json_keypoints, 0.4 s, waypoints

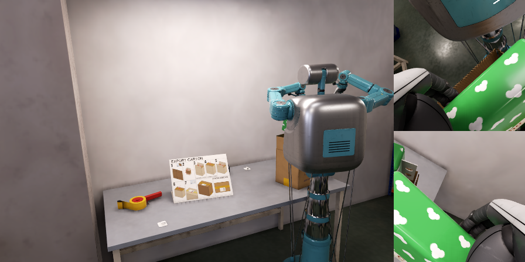R 388 -356 1332, -34 3 -94, 94 -6 -34, 54, tips 15 12 124, 21 80 125, 3 81 125. L 425 -76 1266, 36 19 -91, 82 41 41, 54, tips 15 -13 124, 21 -82 125, 4 -82 125. Base. Camera -1426 875 1607, 97 -10 -21, -11 -99 -5
{"right": {"points": [428.8, -359.7, 1444.8, 353.4, -354.1, 1344.6, 422.3, -358.8, 1319.4], "thumb": [15.0, 12.2, 124.2], "index": [21.3, 80.5, 125.1], "middle": [3.5, 80.9, 124.7]}, "left": {"points": [381.3, -98.7, 1375.5, 455.1, -61.3, 1281.1, 394.8, -91.3, 1250.9], "thumb": [15.1, -13.2, 124.4], "index": [21.2, -81.7, 125.4], "middle": [4.0, -82.3, 125.5]}, "base": [0.0, 0.0, 0.000]}

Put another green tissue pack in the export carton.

{"right": {"points": [428.8, -359.3, 1445.6, 360.3, -354.2, 1343.0, 415.4, -357.9, 1322.8], "thumb": [16.9, 39.3, 119.1], "index": [20.6, 62.4, 122.1], "middle": [3.9, 69.3, 122.4]}, "left": {"points": [381.3, -98.9, 1312.9, 452.3, -63.1, 1218.3, 405.0, -86.7, 1192.3], "thumb": [17.0, -40.3, 119.1], "index": [20.2, -63.4, 122.7], "middle": [4.7, -72.3, 123.5]}}
